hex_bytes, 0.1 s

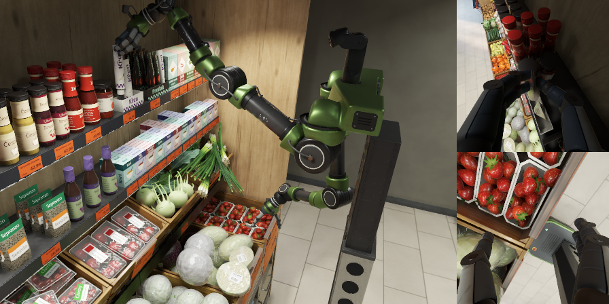R 268 1201 1621, -9 99 7, 98 8 18, 126, tips 0 -75 146, 12 74 147, -12 74 147. L -364 233 1267, -50 64 -59, -70 10 71, 2, tips 0 11 146, 12 -9 147, -12 -8 147. Camera 1468, 2 43 90, 100 -5 0

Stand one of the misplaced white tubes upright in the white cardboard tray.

800800800800800800000800800800800800800800800800800800800800800800FFF800800800800800800800800800
